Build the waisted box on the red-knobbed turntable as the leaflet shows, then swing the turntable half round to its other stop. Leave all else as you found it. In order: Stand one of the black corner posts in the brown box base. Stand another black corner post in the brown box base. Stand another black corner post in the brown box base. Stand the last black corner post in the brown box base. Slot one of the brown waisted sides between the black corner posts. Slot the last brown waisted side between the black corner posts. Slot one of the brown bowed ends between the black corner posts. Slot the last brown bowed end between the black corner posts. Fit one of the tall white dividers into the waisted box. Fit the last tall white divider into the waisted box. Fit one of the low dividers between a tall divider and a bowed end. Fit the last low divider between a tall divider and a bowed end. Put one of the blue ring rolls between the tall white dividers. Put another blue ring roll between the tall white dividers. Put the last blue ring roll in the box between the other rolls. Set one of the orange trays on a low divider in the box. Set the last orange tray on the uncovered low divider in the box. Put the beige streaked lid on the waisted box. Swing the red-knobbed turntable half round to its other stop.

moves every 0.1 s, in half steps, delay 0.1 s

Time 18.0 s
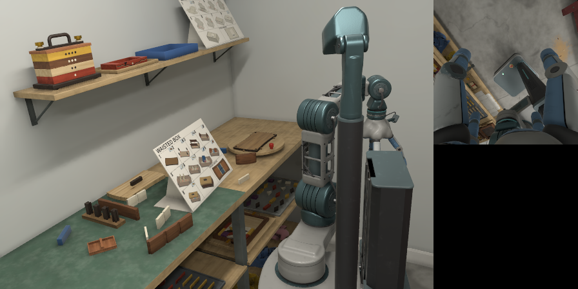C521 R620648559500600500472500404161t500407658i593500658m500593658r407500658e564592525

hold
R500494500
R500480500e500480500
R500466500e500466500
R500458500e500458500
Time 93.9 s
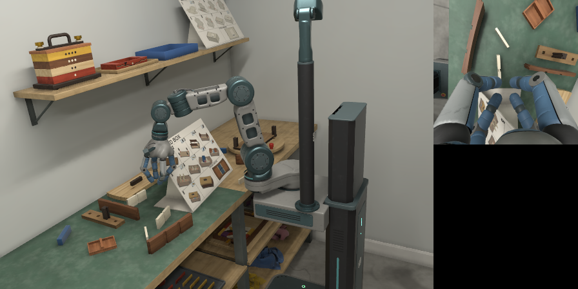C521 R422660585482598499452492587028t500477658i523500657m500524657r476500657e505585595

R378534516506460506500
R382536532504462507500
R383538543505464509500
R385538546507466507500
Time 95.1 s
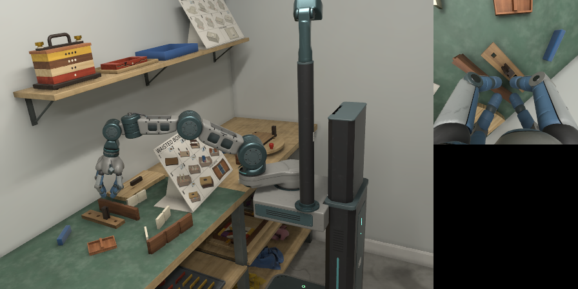C521 R375675599476597497416481551028t500477658i523500657m500524657r476500657e462615606

hold
R489512493499500503500
R481524484499502505500
R478540479499504505500
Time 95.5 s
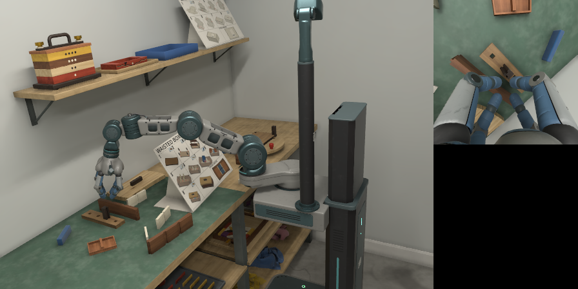C521 R373677598474597497417479551028t500477658i523500657m500524657r476500657e461616605

R479546480500504507500
R487544489
R495538496499500503500
R500532500
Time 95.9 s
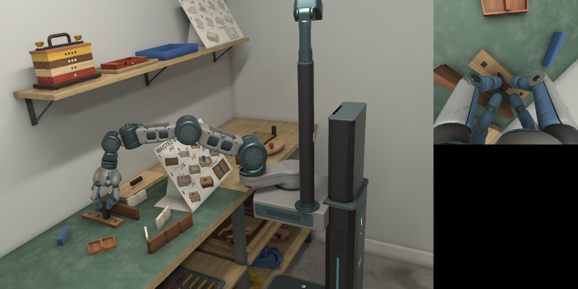C521 R369687595471596497418477553028t500477658i523500657m500524657r476500657e460619603

R500526500t500506500i496500500m500495500r504500500
R500514500
R500506500t500506500i496500500m500495500r504500500
Rt500506500i496500500m500495500r505500500
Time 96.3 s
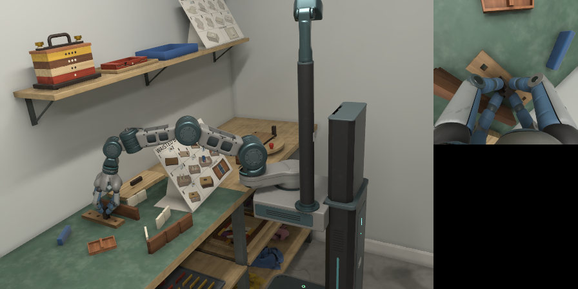C521 R369690595471596497418477553019t500482658i520500657m500520658r480500657e460620603

Rt500501499i496500500m500500499
Ri496500500m500500499r499500500
Rt500508496i492500496m500488495r509500496
Rt500521490i475500485m500470484r527500484
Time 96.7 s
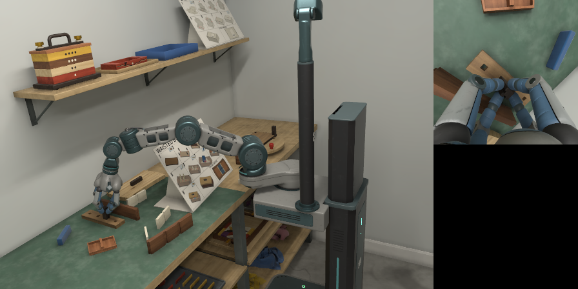C521 R370690595471596497418477553017t500483657i517500658m500519657r481500657e460620603

Rt500529482i463500471m500459471r539500471
Rt500523486i469500478m500466477r532500478
R500496500i470500479m500467478r531500479
R500484500
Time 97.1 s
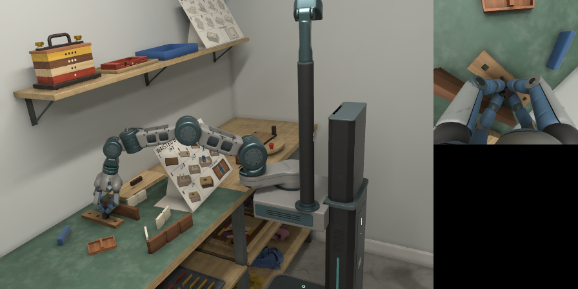C521 R370690595471596497418477553014t500485657i516500656m500518657r483500657e460619603

R502468503
R512450516500504500500
R526438535499508498500
R541438567498512497500e535446523
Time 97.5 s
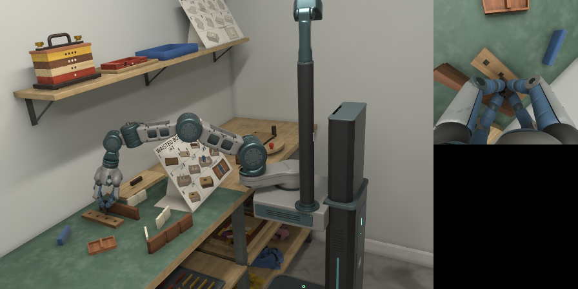C521 R372681598471596497420477555014t500485657i516500656m500518657r483500657e463614605

R549448592498516497500e541444533
R552466604500520496500t500525485i466500476m500463474r535500475
R550482612499520494500t500528482i463500471m500460469r538500470
R549494618499520494500t500530479i460500467m500456465r542500466
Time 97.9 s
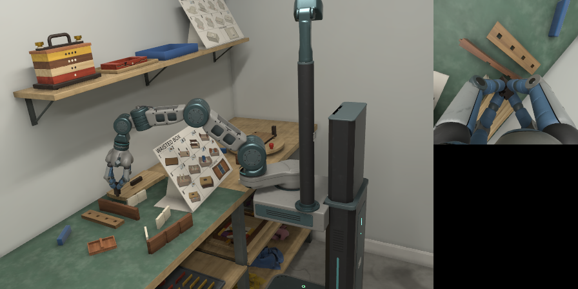C521 R383673619473596500427480565013t500485657i516500656m500517657r484500657e472603613

R547500619498522497500t500528481i462500470m500459468r539500469
R546500617498522497500t500523486i469500477m500466476r533500477
R546500617500520496500t500522487i470500479m500467478r531500479
R546500617500520496500
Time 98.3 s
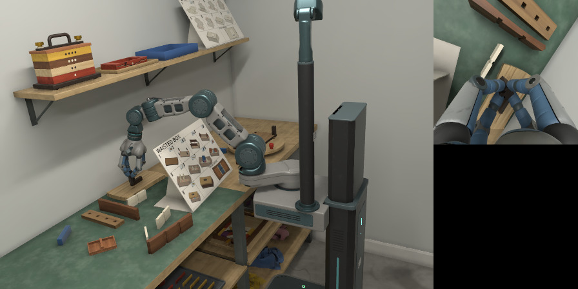C521 R393673644476597503437482576013t500485657i516500656m500517657r483500657e477599624

R548500616500520496500
R550498617501522497500
R554500615501522497500
R556500611499522498500
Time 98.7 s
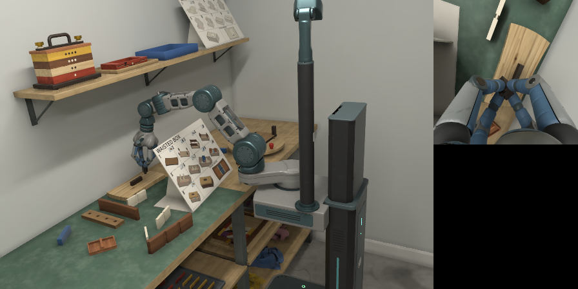C521 R403673669479597506449484585013t500485657i516500656m500517657r483500657e482597634

R558500610499520498500
R562498610501520497500
R566500608501522497500e519502542
R568500604501522497500e518504541
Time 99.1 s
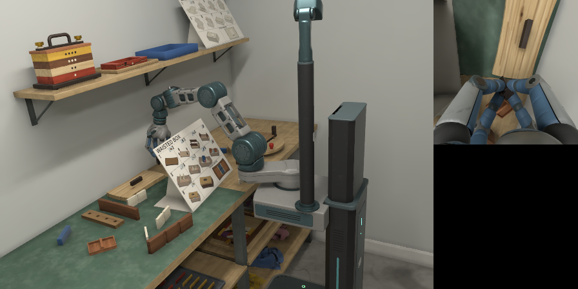C521 R417673692481598509463485592013t500485657i516500656m500517657r483500657e486596645

R571500602501522497500
R576498601501522497500
R579500599502522499500
R580500596502522499500
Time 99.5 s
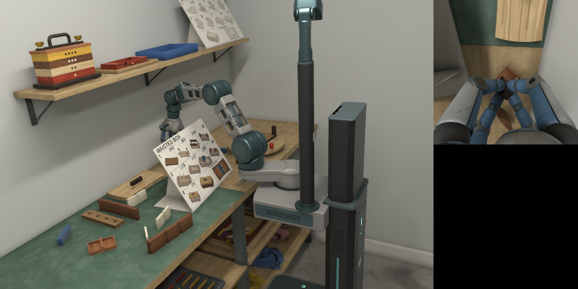C521 R433673713484598512478485596013t500485657i516500656m500517657r483500657e492597654

R582500593502522499500
R586500591502522499500
R589498589502522499500
R592498585502522499500
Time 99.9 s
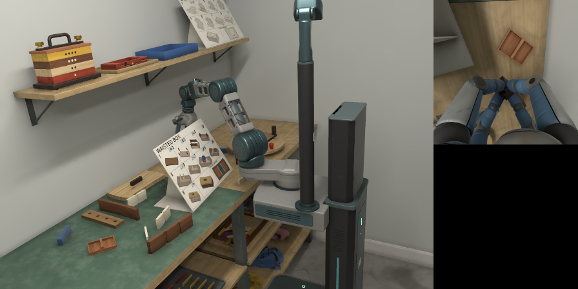C521 R451673733487598515493484599013t500485657i516500656m500517657r483500657e498597663

R595500583502522499500
R597500579502522499500
R601500577503522501500
R601500574503520501500
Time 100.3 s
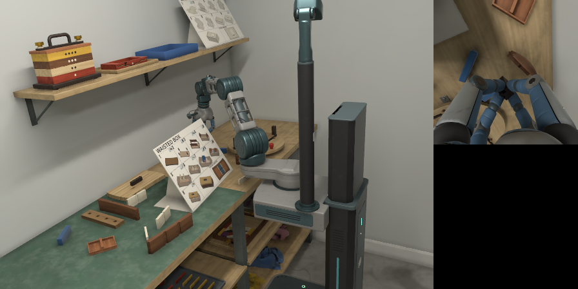C521 R472673750489598518509483598013t500485657i516500656m500517657r483500657e506598672

R604500570503520501500e537512541
R604500567503520501500
R605500565503522501500
R606500566503522501500
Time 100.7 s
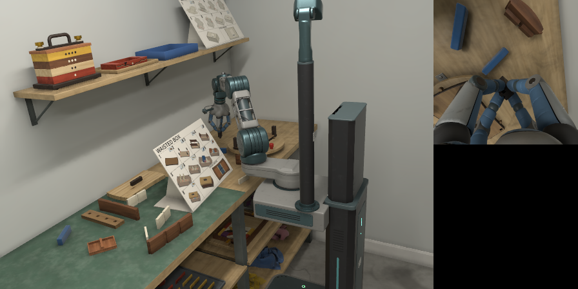C521 R494673764492597521524482595013t500485657i516500656m500517657r483500657e515600681

R606500566503520501500
R606500566503520501500
R606500566503520501500
R605502569503520501500
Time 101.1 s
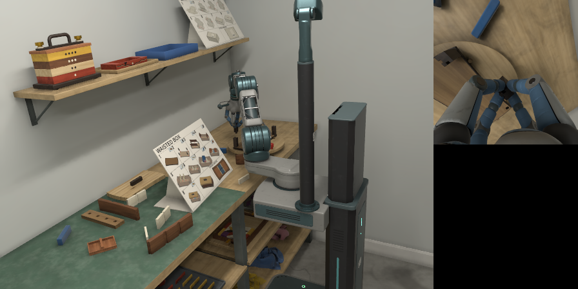C521 R517673778495597523538481590013t500485657i516500656m500517657r483500657e526603692

R601506570504520502500
R588512568504520502500
R572518561504516502500i468500476m499465476r534500476
R545524543503510501500t500526484i464500472m499462472r537500472
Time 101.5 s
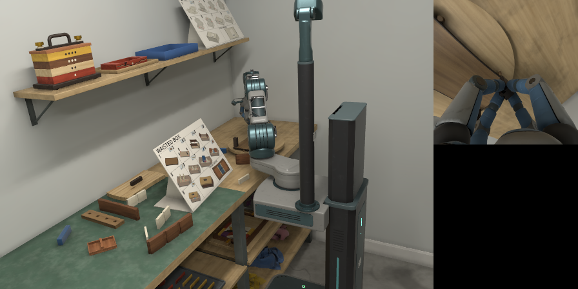C521 R536675792496597525551480584013t500485657i516500656m500517657r483500657e537611704

R523526523503506501500t500525485i465500473m499463473r536500473
R508518509t500523487i468500477m499466477r533500476
Rt500521488i470499479m499467479r532499478
Rm499468479
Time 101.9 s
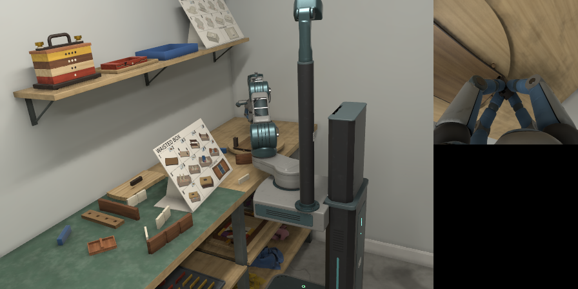C521 R539679796497596526553479582013t500485657i516500656m500517657r483500657e539613706

hold
hold
hold
R500500500496500500500
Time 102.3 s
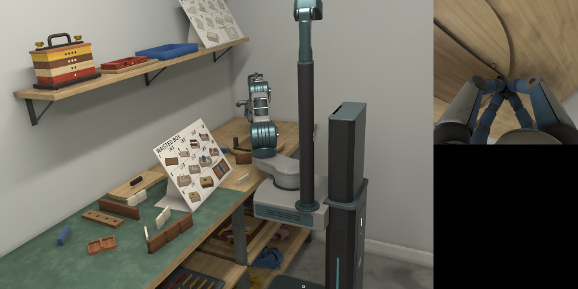C521 R539679796497596526553479582014t500485657i516500656m500517657r483500657e539613706

R499502503490498499500
R502504503488498500500
R501506502490498499500
R500504500
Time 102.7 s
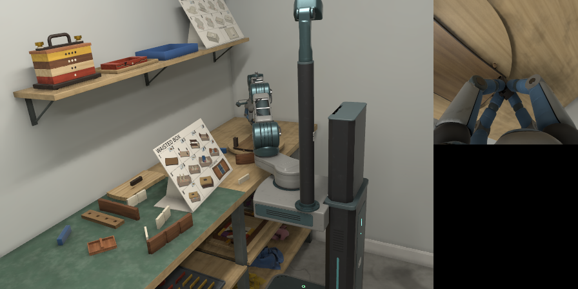C521 R539680796497598520552485584014t500485657i516500656m500517657r483500657e541617711

R499506498
hold
Ri469499478m499468479r532499478
R500500500i469499478m499468479r532499478
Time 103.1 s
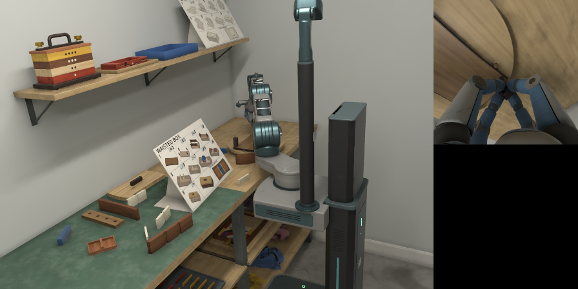C521 R539681796497598519551485584014t500485657i516500656m500517657r483500657e541617711

Ri469499478m499468479r532499478
R500500500498500501500i469499478m499468479r532499478
Ri469499478m499468479r532499478
R501500502500500500500i469499478m499468479r532499478
Ri469499478m499468479r532499478
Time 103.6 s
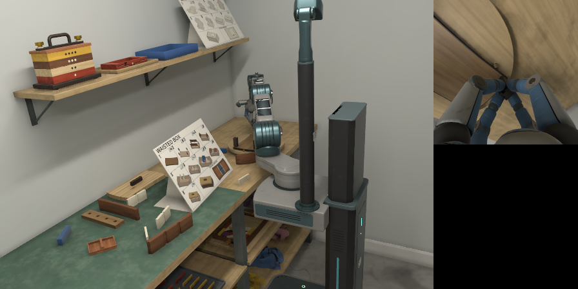C521 R539681796497598518552486584014t500485657i516500656m500517657r483500657e542618712

Ri469499478m499468479r532499478
Ri469499478m499468479r532499478
R501500497i469499478m499468479r532499478
R501502497i469499478m499468479r532499478
R499506498i469499478m499468479r532499478
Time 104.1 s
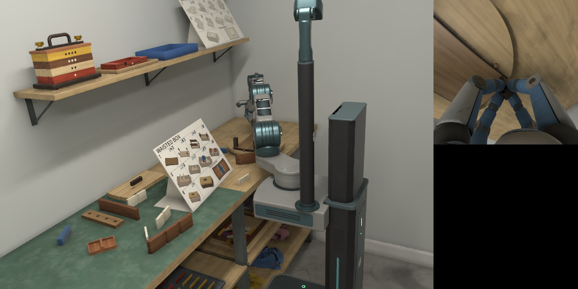C521 R539681795497598518552486585014t500485657i516500656m500517657r483500657e541618711

R500510500i469499478m499468479r532499478
R500512500i469499478m498468479r532499478
R500512500i469499478m498468479r532499478
R500512500i469499478m498468479r532499478
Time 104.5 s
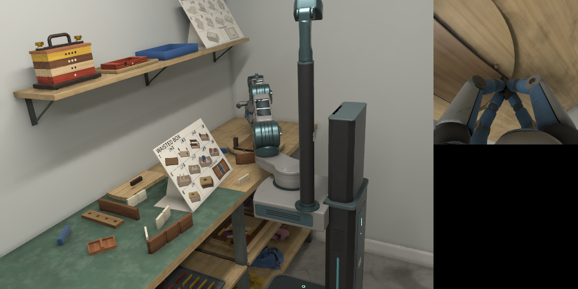C521 R539683796497598519551486585013t500485657i516500656m500517657r483500657e541618711

R500508500i469499478m498468479r532499478
Rt500523487i467499476m498466477r534499476
R500506500t500525484i464499472m499462473r537499471
Rt500528482i460499468m499459469r541499467
Rt500529480i459499465m499457466r542499464
R500500500i459499465m499458467r542499465
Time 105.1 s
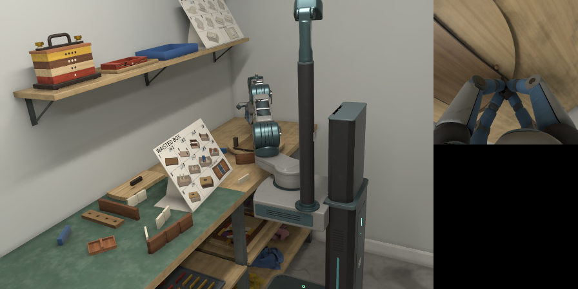C521 R539684796497598519551485584013t500485657i516500656m500517657r484500656e541618711

Rt500529481i459499465m499458467r542499465
Ri459499465m499458466r542499465
Ri459499465m499458466r542499465
Rt500525485i464499472m499462473r537499472
Rt500511494i483499490m499483491r517499490
Rt500499500i501500500m500501500r499500500
Rt500497500i503500500m500503500r497500500
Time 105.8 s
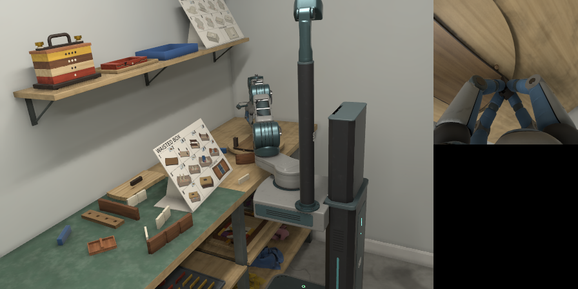C521 R539683796497598519551486585014t500485657i516500657m500518657r483500657e541618711

Rt500496500i504500500m500504500r496500500
Ri503500500m500503500
Rt500498500m500502500
Rt500497500
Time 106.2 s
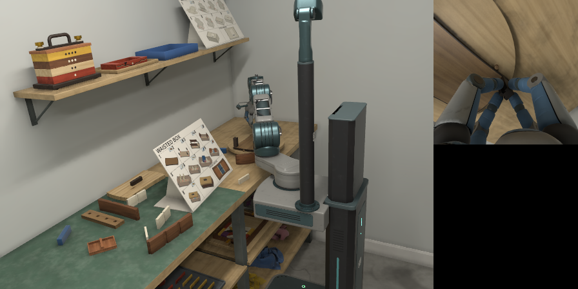C521 R539684796497598519551486585023t500480657i521500657m500522657r479500657e541618711

Ri502500500r499500500
R500486500t500498500
R499470498t500496500i504500500m500503500r496500500
R479458485500498500500t500493500i507500501m500507500r493500501
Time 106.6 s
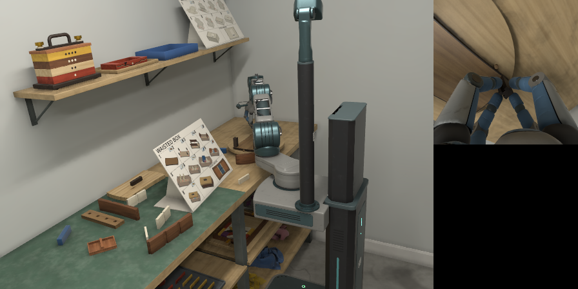C521 R539681795497598519552486584027t500477657i523500657m500523657r477500657e541617711

R451454466498494501500
R419466448497492499500
R402482440497490499500i502500500r498500500
R393494436497488499500
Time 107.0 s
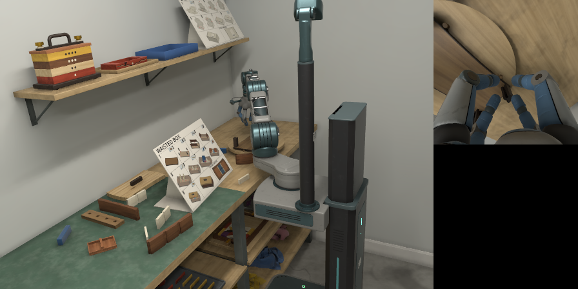C521 R524674786496598517547487587039t500471657i529500658m500529657r472500658e532609703

R394498438497488499500
R394500438497490499500
R393500436497490499500
R393500436497490499500
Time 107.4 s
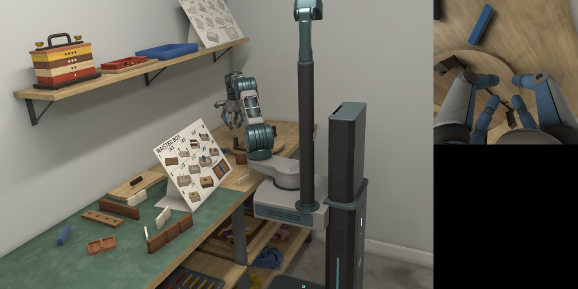C521 R502674773495599516540488591039t500471657i529500658m500529657r471500658e520604692

R395500435497490499500
R397502434497488499500
R397500431497488499500
R400498428497488499500e451496455
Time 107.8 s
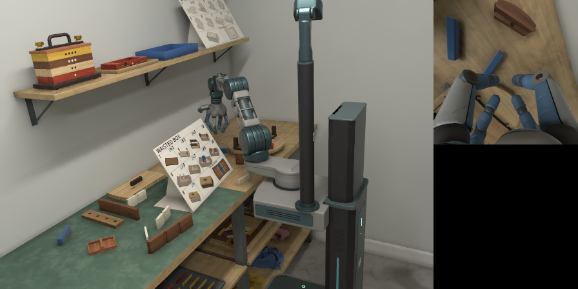C521 R480674759494599514532489594040t500471657i529500658m500529657r471500658e509601683

R402500424497488502500e453498454
R403500421497488502500e459494455
R407500421497488499500
R411500419497488499500
